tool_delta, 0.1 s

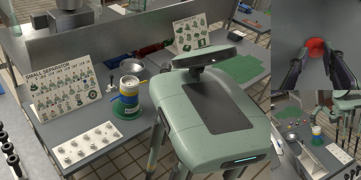R 250 1091 1189, 1 100 0, -80 1 60, 30. Base. Camera 1130, 5 65 76, 100 -8 0

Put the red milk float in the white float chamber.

R500500506500500500500 B500500500
